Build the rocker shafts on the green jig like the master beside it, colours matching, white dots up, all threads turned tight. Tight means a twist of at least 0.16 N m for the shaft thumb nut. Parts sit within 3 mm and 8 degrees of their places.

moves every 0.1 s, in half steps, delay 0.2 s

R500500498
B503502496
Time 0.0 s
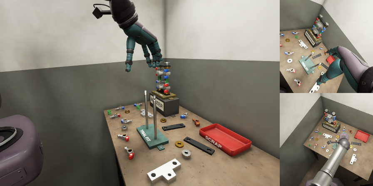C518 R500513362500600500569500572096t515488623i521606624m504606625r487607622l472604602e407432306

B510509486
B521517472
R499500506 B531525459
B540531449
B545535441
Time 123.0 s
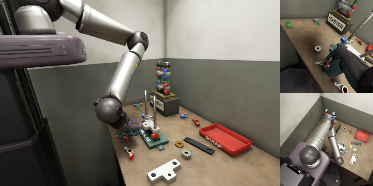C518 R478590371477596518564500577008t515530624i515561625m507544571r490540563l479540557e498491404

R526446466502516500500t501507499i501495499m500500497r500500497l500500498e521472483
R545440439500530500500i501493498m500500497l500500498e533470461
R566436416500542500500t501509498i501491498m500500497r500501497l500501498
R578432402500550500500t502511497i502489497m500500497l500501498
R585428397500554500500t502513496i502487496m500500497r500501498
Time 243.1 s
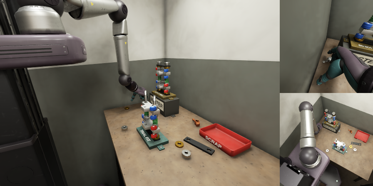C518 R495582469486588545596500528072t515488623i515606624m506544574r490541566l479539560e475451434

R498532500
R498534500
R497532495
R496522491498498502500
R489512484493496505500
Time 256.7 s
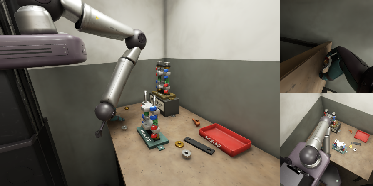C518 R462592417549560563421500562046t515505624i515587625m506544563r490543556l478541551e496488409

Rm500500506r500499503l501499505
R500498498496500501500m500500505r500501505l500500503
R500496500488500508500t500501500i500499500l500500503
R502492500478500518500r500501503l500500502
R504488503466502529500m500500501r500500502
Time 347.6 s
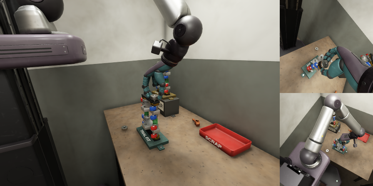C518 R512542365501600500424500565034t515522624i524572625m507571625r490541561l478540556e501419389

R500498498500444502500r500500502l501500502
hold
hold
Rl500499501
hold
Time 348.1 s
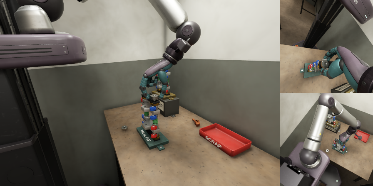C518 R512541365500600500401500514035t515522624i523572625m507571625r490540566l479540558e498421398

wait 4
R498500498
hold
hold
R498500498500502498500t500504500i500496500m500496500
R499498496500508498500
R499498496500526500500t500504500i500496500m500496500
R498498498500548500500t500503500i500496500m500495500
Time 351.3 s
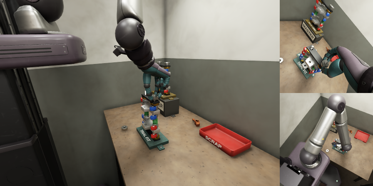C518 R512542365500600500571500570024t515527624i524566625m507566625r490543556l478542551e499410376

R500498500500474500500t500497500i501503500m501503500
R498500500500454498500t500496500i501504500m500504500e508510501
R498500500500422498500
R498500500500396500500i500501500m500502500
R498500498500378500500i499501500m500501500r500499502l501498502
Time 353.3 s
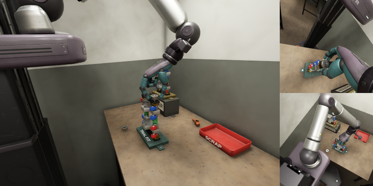C518 R512542365500600500401500512035t515522624i524572625m507572625r490540566l479539559e498421397

R498498498500504500500t500504500i500496500m500495500
R498498498500510500500
R499498496500528500500t500504500i500496500m500495500
R498498498500548500500t499504500i500496500m499500500
R498500498500578500500t500499500i500496500
R498500498500604500500t500501500i500501500m500498499
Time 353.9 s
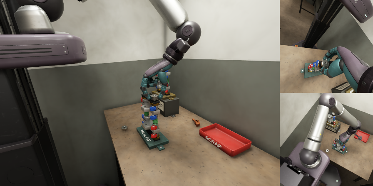C518 R512542365500600500402500520028t515525624i524568625m507568626r490540566l479539559e498421397

R498500498502620500500t501507498i499498499m500495498r500500499l500500499
R500498498502628500500t502514497i499495499m500492498r500500497l500500497
R500498498502632500500t502514497i499494499
R498498498500632500500t502514496i499493498m500492497r500500497
R498498500500632500500m500492497r500500497l501501498
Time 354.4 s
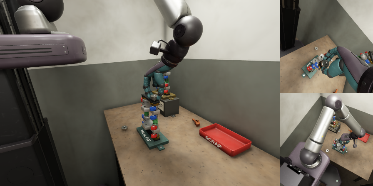C518 R512542364500600500441500581025t515527624i524567625m506567625r490540564l479539557e502419386

R498498500500632500500t502516496i499492498m500491497l501501498
R500498498500634498500r500500497l501501498
R500498498500630498500r500500497l500500498e485470481
R498498498500612500500t502519495i498492498l500500498
R498498498500590500500r500501497l500500498
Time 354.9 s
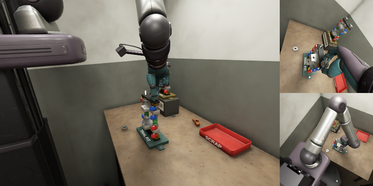C518 R512542365500600500529500596024t515527624i524566625m506566625r490540560l479540554e501413376

R498498498500558500500l500501498
hold
hold
Rr499501499l500501499
hold
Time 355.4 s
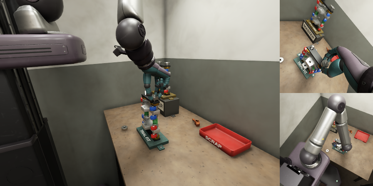C518 R512542365500600500571500570024t516527624i524566625m506566625r490541557l479541551e499410376

hold
R498498498500496500500t501514496i499494498m500494498r500501500
R498500500500490500500t500505499i500498499m500498499r501500500
R498500500500474500500t500499500i500501500m500501500
R498500500500452498500t500497500i500503500m500503500r500499500
R498500500500422498500t500496500i500505500m500505500
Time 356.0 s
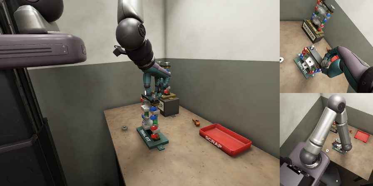C518 R512542365500600500569500572025t516526624i524567625m506566625r490542556l478542551e499410375

R498500500500396500500e514522511
R498498498500380500500t500498500i500502500
R496498497500372500500r500500502l500499501
R497500495500368502500t499499500r500499506l501497503
R497500495498368502500t499500500r500500505l500499504
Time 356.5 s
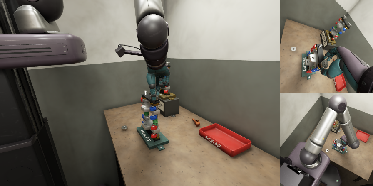C518 R512542365501600500515499599034t516522624i524571625m506571625r490541556l478542551e501413376

R497500495498368502500r500500503l500499503
R496498497500368500500r500500502l500499506
R498498498500368500500i500501500r500500502
R498498498500370500500
R498498498498388502500r500500502
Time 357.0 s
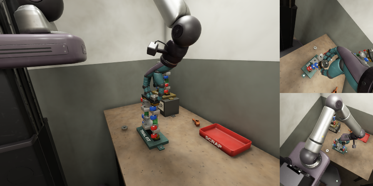C518 R512542365501600500431500572035t515522624i524571625m506571625r490541562l478539557e502418385

R498498498498412502500r500500502
R500498498500444502500
R500500498500470500500r500500502
hold
hold
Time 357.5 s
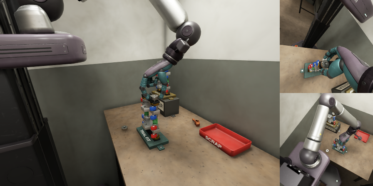C518 R512542365500600500401500515035t515522624i524572625m506571625r490541565l478539559e498421397

hold
hold
R498498498500504500500t500505500i500496500m500495500
R498498498500510500500
R498498498500528500500t500505500i500496500m500495500
R498498498500548500500t500502500i500496500m501500500
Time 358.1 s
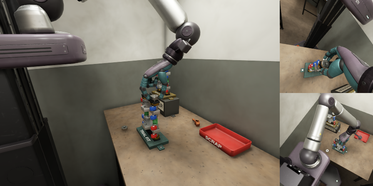C518 R512542365500600500401500514029t515525624i524569625m506568625r490540566l478539559e498421397

R498500498500578500500t500499500
R498500498500604500500t500502499i500501500m500499499
R498498498502620500500t501509498i499499499m499495498r500500499
R500498498502628500500t502515497i499495499m499493498r500500497l501500497
R498498498502632500500t502515497i499494499m499492498
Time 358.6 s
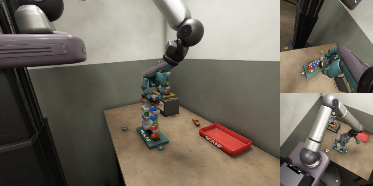C518 R512542365500600500417500555028t514525624i524568625m507568625r490540566l478539559e500421392

R498498498500632500500t502515496i499493499m500492498r500500497l501501497
R498498500500632500500t502516495m500492497r500500497l501501497
R498498500500632498500t502518495i498492498m500491497
R500498500500634498500r500500497l500500498
R500498498500630500500r499500497l500500498
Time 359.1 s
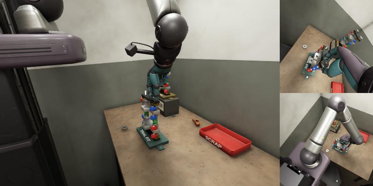C518 R512542364500600500492500600024t514528624i524567625m506567625r491540562l479540555e502416380

R500498498500612500500i499493498l500500498
R498498498500590500500r500501497l500501498
R498498498500556500500
R498498498500530500500
hold
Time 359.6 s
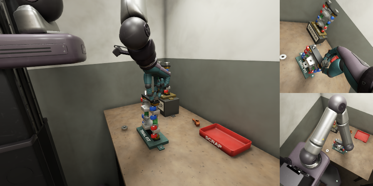C518 R512542365500600501565500576024t515527624i524566625m506566625r490541558l479540552e499410374

Rm500492497r499501499l500501499
hold
hold
R500500500500496498500t501514496i499494498m500494498
R500500500500490498500t500505499i500498499m500498499
R500500500500474500500t500499500i500501500m500501500
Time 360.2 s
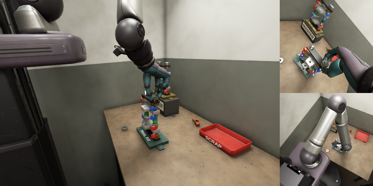C518 R512542364500600500571500570024t515527624i524566625m506566625r490542556l478541551e499409375

R500500500500454500500t500497500i500503500m500503500e506510503
R498500500500426500500t500496500i500505500m500505500
R498500500500400500500i500504500
R496498497500384500500i500502500
R497498495500376500500
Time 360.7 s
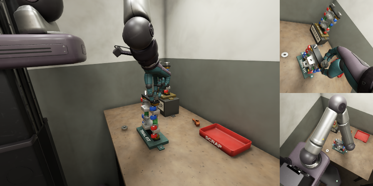C518 R512542365500600500548500588033t515523625i524570625m506570625r490542556l478541551e500411375

R495498495500374500500t500499500r500500501l500499501
R497500495500372500500r500500502l501498503
R496500497500372500500r500498506l501498505
R496500497498372502500r500499504
R498498498498372502500t500501500
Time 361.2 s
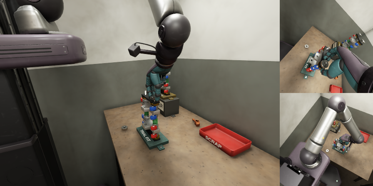C518 R512542365501600501465500594035t515521625i524571625m506572625r490542558l478540553e502416379

R498498498498376502500r500500502l500500502
R500498498500392500500
R498500498500414500500r500500502l500500502
R498500498500446500500r500500502l500500502
Rr500500502
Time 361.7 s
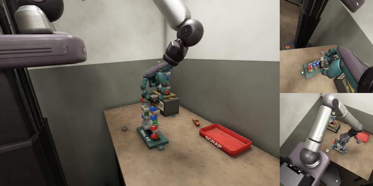C518 R512542365500600500407500537034t515522625i524571625m506572625r490541563l478539557e500420391

Rr500500502l501500502
hold
hold
R500498498500502500500t500506500i500496501m500495500
R498498498500510500500
R498498498500528500500i500496500m500495500
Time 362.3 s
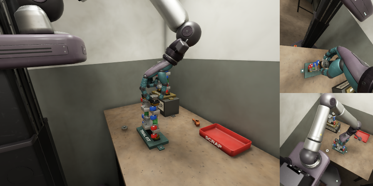C518 R512542365500600500402500520034t515522625i524571625m506572625r490541566l479539560e499421395

R498498498500552500500t500502500m500499500
R498500498500586500500t501508498i499496499m500497499r500500499l500500499
R498500498500614500500t502516495i499493498m500494497r500500497l500500497
R498498498502634500500t502514496i499494498
R498498498502642500500i499494498r500500497l501500497
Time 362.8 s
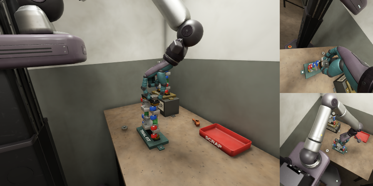C518 R512542365500600500410500543027t514526625i524567625m506568625r490541566l479539560e500420392

R498498498502646500500t503515496i499493498m500494498r500500497l501501497
R498498500500648500500t503517495i498492498m500493498
R500498500500648500500t503515496i499493498m500494498r500500497l500500498
R500496500500648500500t502513497i499494499r500501497l500500498
R500496498500646498500t502515496i499493499l500500498e482468485
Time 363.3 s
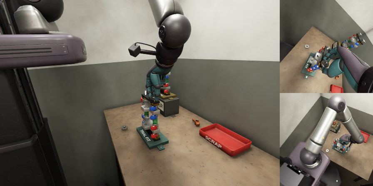C518 R512542364500600500484500599024t515528624i524567625m506567625r490541561l479540555e502416379

R500498500500646498500t501517495i498492498m499494498r500501498l500501498
R500498498500644500500t501519494r500501498
R498498498500640500500l500501499e475488562
R498498498500622500500l500501499
R498496498498600500500
